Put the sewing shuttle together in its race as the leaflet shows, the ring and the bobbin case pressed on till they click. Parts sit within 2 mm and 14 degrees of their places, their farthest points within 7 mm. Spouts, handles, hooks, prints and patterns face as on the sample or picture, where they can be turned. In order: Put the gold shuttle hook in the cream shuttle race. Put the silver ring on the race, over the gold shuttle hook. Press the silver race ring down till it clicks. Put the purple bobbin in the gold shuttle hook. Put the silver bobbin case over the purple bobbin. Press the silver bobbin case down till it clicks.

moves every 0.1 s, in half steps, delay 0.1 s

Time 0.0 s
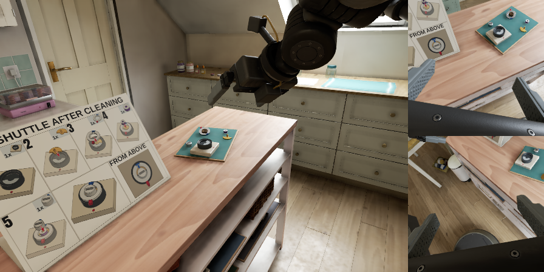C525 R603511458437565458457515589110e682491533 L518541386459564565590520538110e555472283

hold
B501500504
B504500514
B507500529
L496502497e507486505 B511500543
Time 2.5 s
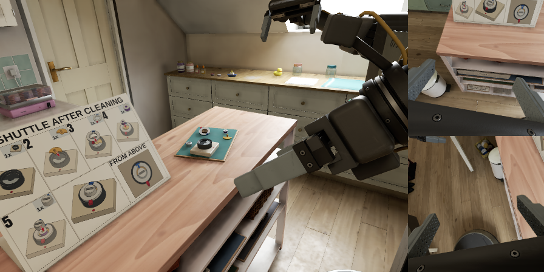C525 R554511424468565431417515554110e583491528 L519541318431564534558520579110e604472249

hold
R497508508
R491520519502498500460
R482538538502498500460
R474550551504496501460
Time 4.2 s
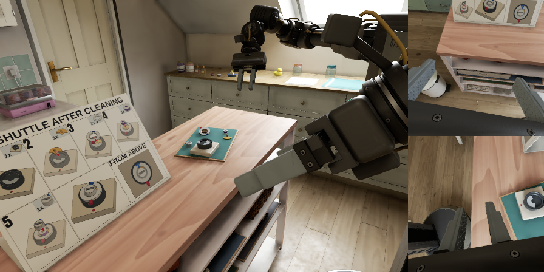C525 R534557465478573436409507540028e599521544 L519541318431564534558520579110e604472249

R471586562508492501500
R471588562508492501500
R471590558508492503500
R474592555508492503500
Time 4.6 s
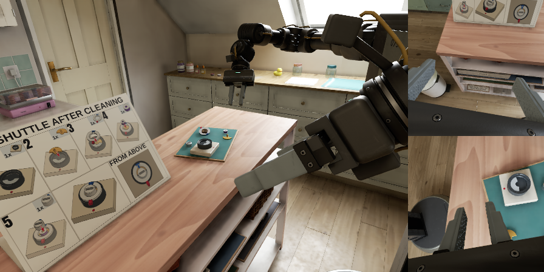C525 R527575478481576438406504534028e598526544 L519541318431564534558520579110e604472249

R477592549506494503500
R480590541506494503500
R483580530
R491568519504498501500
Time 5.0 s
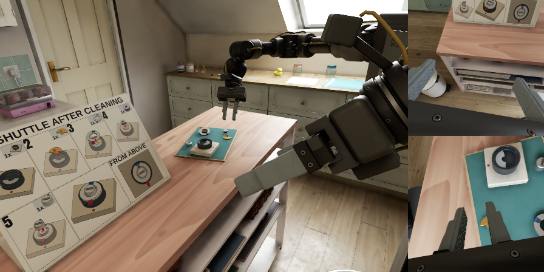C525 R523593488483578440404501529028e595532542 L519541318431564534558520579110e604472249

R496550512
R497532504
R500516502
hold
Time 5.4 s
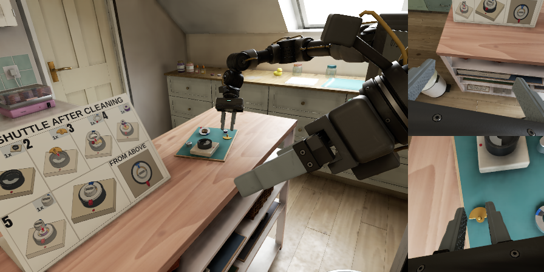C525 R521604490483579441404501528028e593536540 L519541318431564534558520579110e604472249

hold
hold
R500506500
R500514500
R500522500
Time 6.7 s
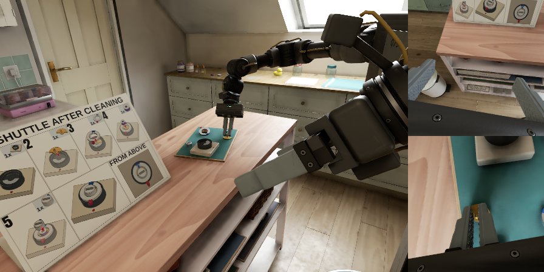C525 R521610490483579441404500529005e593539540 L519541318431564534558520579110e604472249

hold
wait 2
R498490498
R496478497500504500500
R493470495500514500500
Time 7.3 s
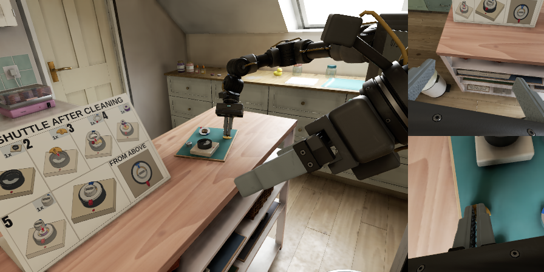C525 R521609490483579442404500529004e593539540 L519541318431564534558520579110e604472249

R489468490500524500500
R486470486500532502500
R482472483500538502500
R480478483500540500500
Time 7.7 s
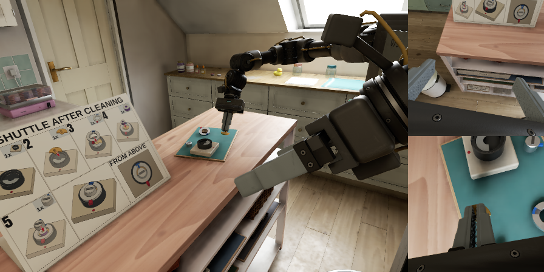C525 R518603488472579446411500545004e596538542 L519541318431564534558520579110e604472249

R481482481498540500500e507494505
R479484481498540500500e504496503
R480486483500540500500
R480488483500540500500
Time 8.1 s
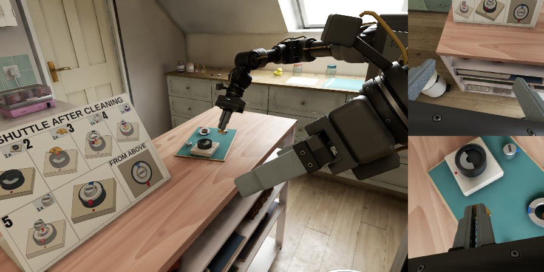C525 R514599485459579455427501568004e598537543 L519541318431564534558520579110e604472249

R480492483500540500500
R481492481500540500500
R480492483500540500500
R480492483500540500500
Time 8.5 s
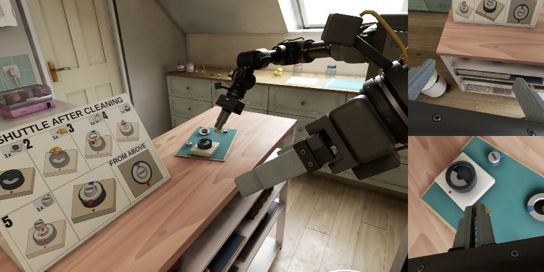C525 R511597481448579468449501586004e596538541 L519541318431564534558520579110e604472249

R481496481502538500500
R481498481502538500500
R481498481500540500500
R480496483500542500500
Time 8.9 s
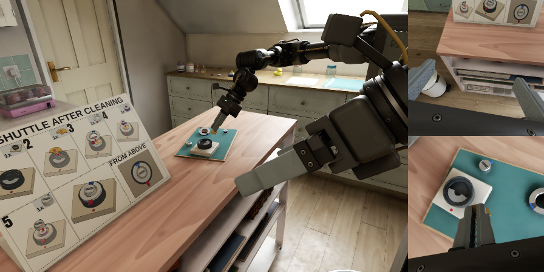C525 R507597477441579484474500596004e588539537 L519541318431564534558520579110e604472249

R478498483500540500500
R479500481500540500500
R479500479500540500500e428478441
R479502477500538500500e427464435
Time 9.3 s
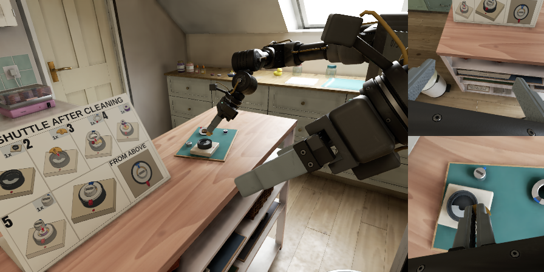C525 R502596474439579500501501600004e576539528 L519541318431564534558520579110e604472249

R477504478500536500500e431460433
R479506481500532500500e439464432
R484508484500526500500e452466442
R490512488500518500500e468480459
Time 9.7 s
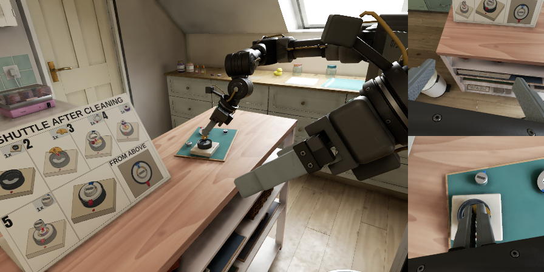C525 R498598469441579515525501597004e563532516 L519541318431564534558520579110e604472249

R493512493500510500500e482490473
R496510497e492494489
Re498496498
hold
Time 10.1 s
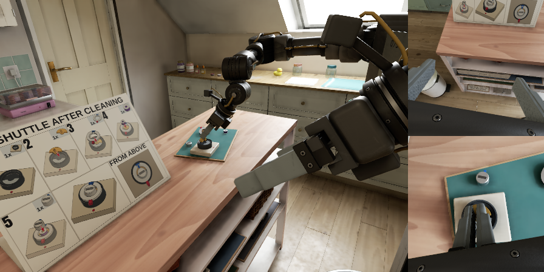C525 R496600468442579519531500595004e558529510 L519541318431564534558520579110e604472249

R502500498
hold
R500502500
R500504500500498500500e499492504
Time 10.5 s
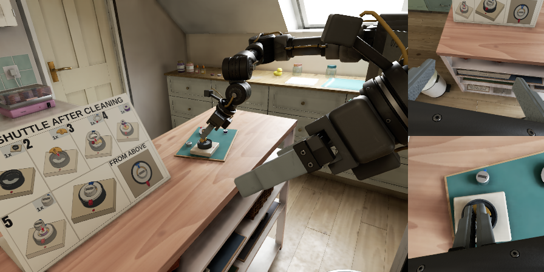C525 R497600468442579518531501595004e558529510 L519541318431564534558520579110e604472249

R500510502e499490504
R500514502500498498500e500496500
R500514500e498498498
R500512498
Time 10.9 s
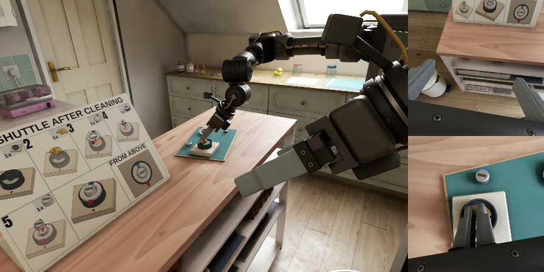C525 R497602468442579518530500595004e558528510 L519541318431564534558520579110e604472249

R500506500
R500504500
hold
hold
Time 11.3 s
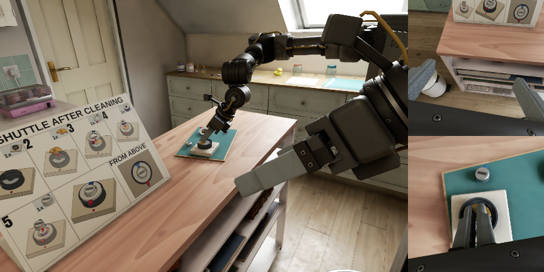C525 R497603468442580518530500596005e558528510 L519541318431564534558520579110e604472249

hold
R500500500500500500512
hold
hold
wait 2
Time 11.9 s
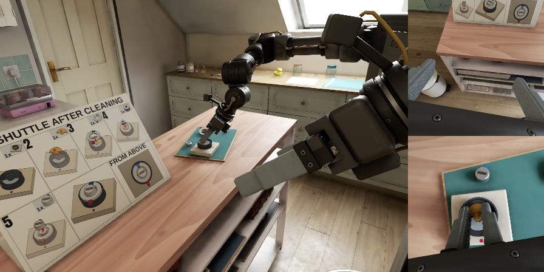C525 R496603468442580518530500596017e558528510 L519541318431564534558520579110e604472249

hold
R502488502500498500500
R501476506500496500540e504474511
R500466514502486500540e516468529
R499468522502474498540e533472547
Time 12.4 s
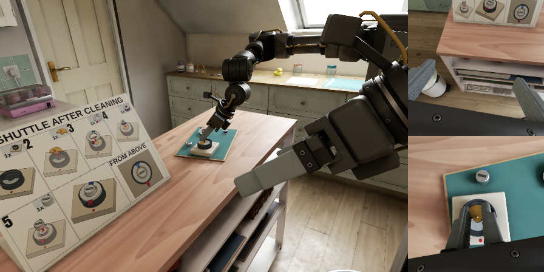C525 R497600469442579517527500596019e558526511 L519541318431564534558520579110e604472249

R499474532503466494539e548484560
R498480538503462494500
R498486538503460494500
R501492536503460496500
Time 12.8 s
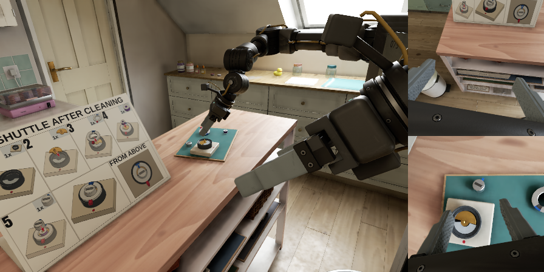C525 R496595475442581505504497600065e566522521 L519541318431564534558520579110e604473250

R501496535505460497500
R501500533505458497500
R499502532505458497500
R499504532505460497500
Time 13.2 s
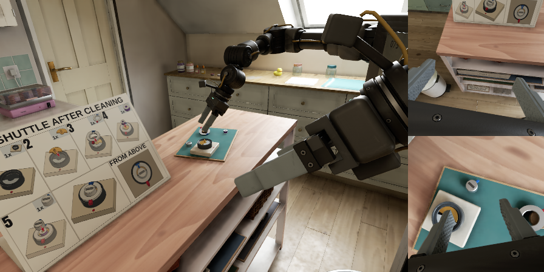C525 R496595482445583491476495597065e576523530 L519541318431563534558520579110e604472250

R501504533505460497500
R501506533507460497500
R501508533506460499500
R501510533506460499500
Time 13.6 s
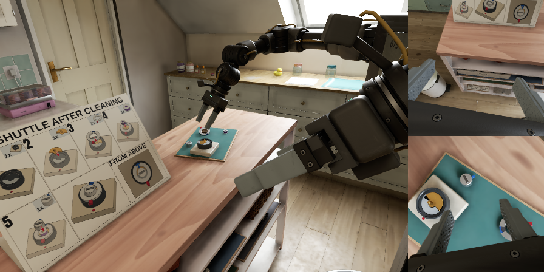C525 R496596488451585479450492586065e581523534 L519541318431564534558520579110e604472250

R503512533506460499500
R503514535506460499500e500494500
R503518535506460499500e494494497
R501522533506462501500e491496495
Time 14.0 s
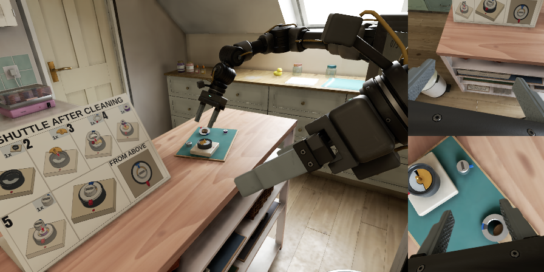C525 R497598495459586470428489569065e583523535 L519541318431563534558520579110e604472249

R502524529504466501500
R502524525504474501500
R503522519504484501500
R502520512502492500500
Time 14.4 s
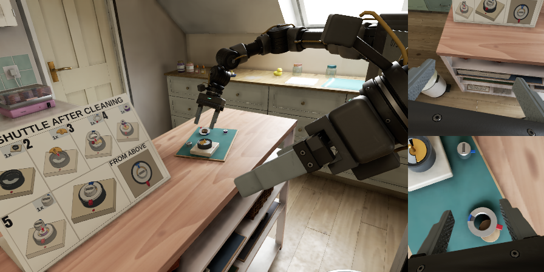C525 R497603501465587465415487551065e581523534 L519541318431564534558520579110e604472249

hold
R500504500
R500500500500500500500
R500500500
hold
R500504502
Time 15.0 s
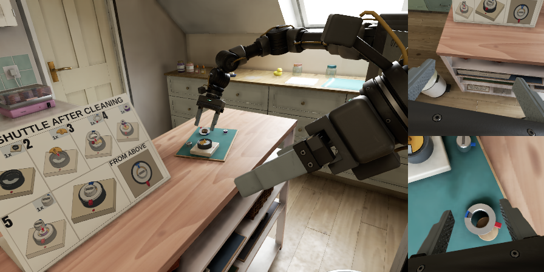C525 R497605502466587464414487549065e580524533 L519541318431564534558520579110e604472249

R499510504
R499516506
R499518506
R499516506500500500492
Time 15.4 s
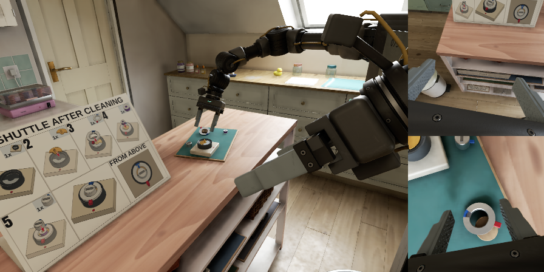C525 R497607503466587464414487549065e580525533 L519541318431564534558520579110e604472249

R501512504
R501506504
hold
R500500500
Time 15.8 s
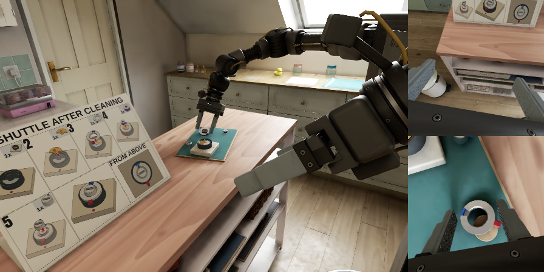C525 R497610503466587464414487549057e580526533 L519541318431564534558520579110e604472249

R500500500500500500460
R500500500500500500460
R500500500500500500460
R500500500500500500490
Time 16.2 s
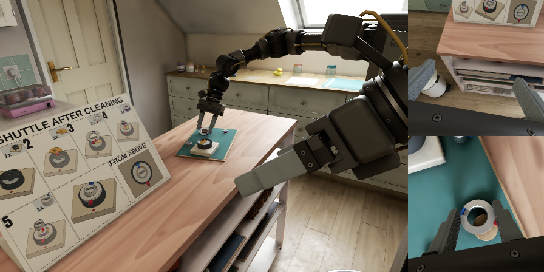C525 R497610504466587464414487549046e580526533 L519541318431564534558520579110e604472249

R500500500500500500490
R500500500500500500490
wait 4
R501488496
R499478494498504502500
R497472492498514502500
R500476488496526499500
R498478484496534499500
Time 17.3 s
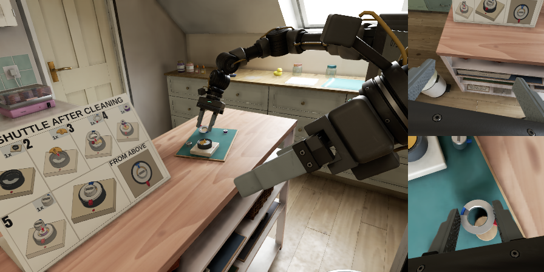C525 R497606503464586465416487553046e581525534 L519541318431564534558520579110e604472249

R498480484496538501500
R498482484495540503500
R499484482495540503500
R499486482496542501500
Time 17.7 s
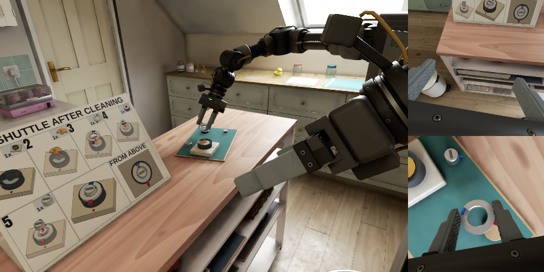C525 R496602499456585472432488572046e584525536 L519541318431564534558520579110e604472249

R499486482496540501500
R497488481495540503500
R498490484495540503500
R498492484495540503500
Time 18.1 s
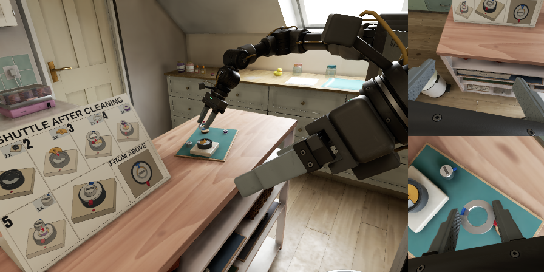C525 R496600496448584484456490589046e585525536 L519541318431564534558520579110e604472249

R498492484497540504500
R500494484497540504500e474492482
R501494482497542504500
R500492484497542504500
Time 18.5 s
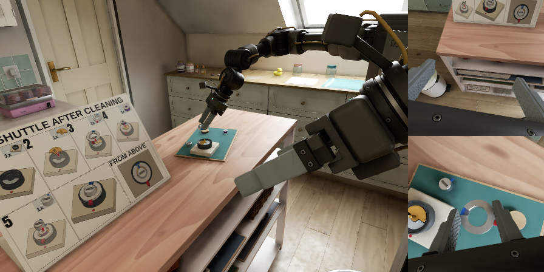C525 R496598493443582497482491598046e581525534 L519541318431564534558520579110e604472249

R500494484497540504500
R500494484499540506500
R500496484499540506500
R500496484499542504500
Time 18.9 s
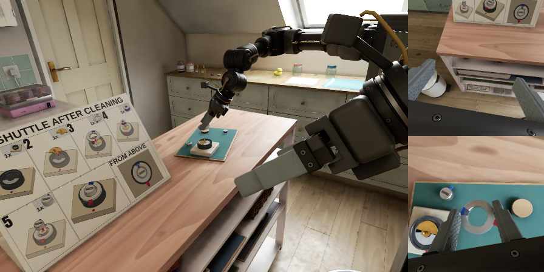C525 R496597489442580512511493599046e574524528 L519541318431564534558520579110e604472249

R500496484499542504500e440478439
R501496482499542504500e438462428
R501496482499542504500e439454420
R503496482501542504500e444456415
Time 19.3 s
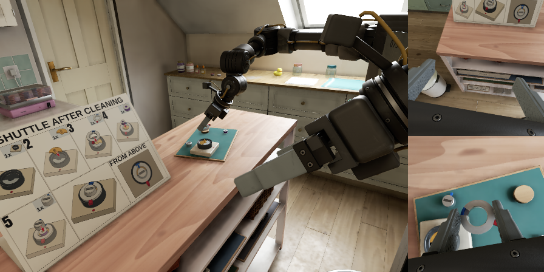C525 R496597486445578528538495592046e563521516 L519541318431564534558520579110e604472250

R502496484501542504500e447458409
R503498482501542504500e453458406
R503498482501542504500e458458401
R505498481501542504500e463466397
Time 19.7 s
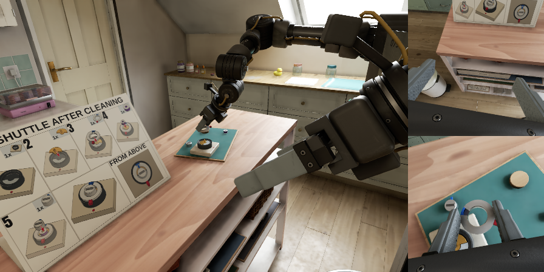C525 R496596482452577543563496578046e552512499 L519541318431564534558520579110e604472249

R503498480503540505500e470476403
R503498478503540505500e476480403
R503500478503542505500e480486402
R503500478501542504500e484492403
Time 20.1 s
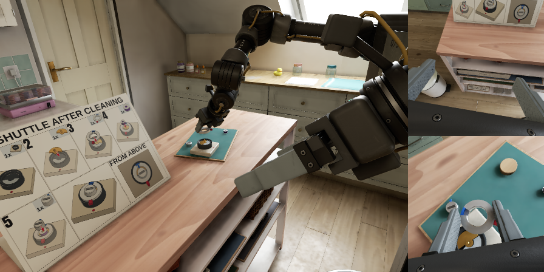C525 R497596479464575556582497557046e546507479 L519541318431564534558520579110e604472249

R503502476503540505500e488502405
R502502476503538505500e491510410
R504506474504538503500e494520414
R503506476502532502500e497520425
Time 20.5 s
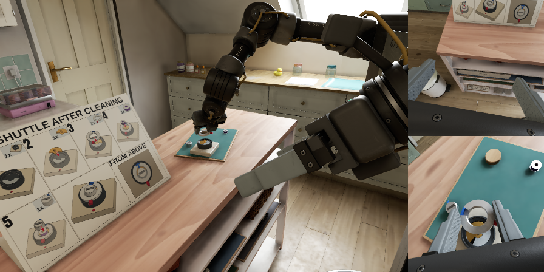C525 R498596474479572566595499531046e543507460 L519541318431564534558520579110e604472249

R503508480502526502500
R502510486502516502500
R501512490502508500500
hold
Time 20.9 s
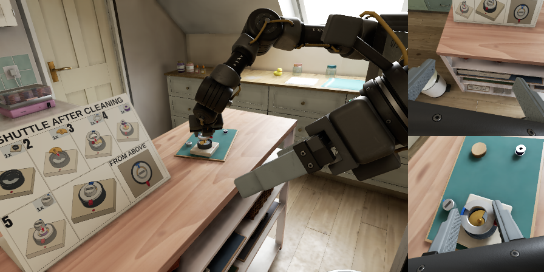C525 R498598470491571570599500513046e543511448 L519541318431564534558520579110e604472249

R500504498500502500500
R500500500
hold
hold
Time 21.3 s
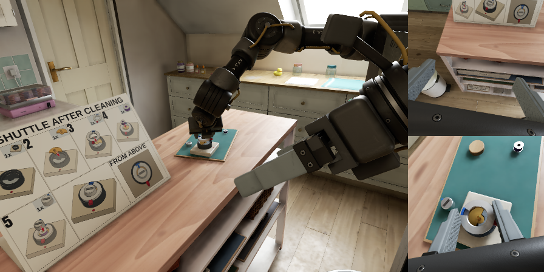C525 R498599469492571570599500511046e543513447 L519541318431564534558520579110e604472249

R500502502
R502508502500498500500
R502512500
R500516500
R500514500
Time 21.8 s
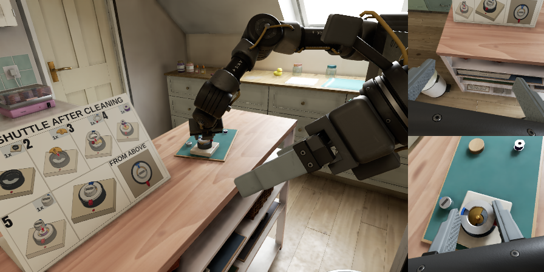C525 R498601469492571570599500512046e543514447 L519541318431564534558520579110e604472249

R500510500
R500504500
hold
hold
R500500500500500500511
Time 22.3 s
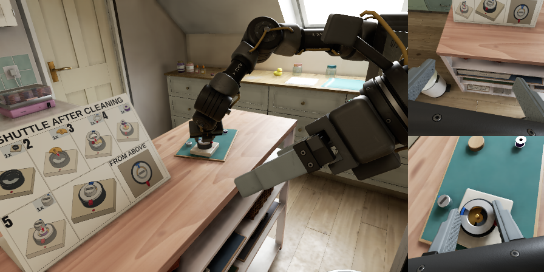C525 R498602469491571570599500512046e543516447 L519541318431563534558520579110e604472249

hold
hold
hold
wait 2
R500490502
